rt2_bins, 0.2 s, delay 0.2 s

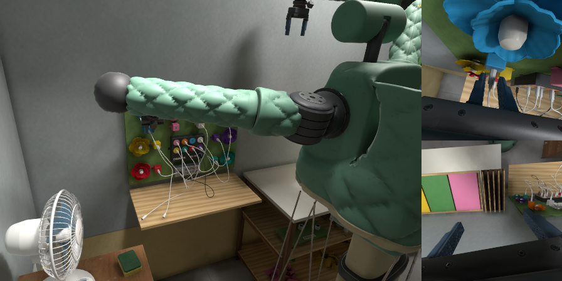R 659 -336 884, 0 0 -100, 0 100 0, 110. L 890 391 381, 56 -9 -82, -15 -99 0, 22. Base. Camera -402 910 906, 76 -53 -38, -56 -83 5

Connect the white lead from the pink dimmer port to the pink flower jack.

0 129 128 127 128 128 128 0 112 132 130 128 128 128 204 128 128 128
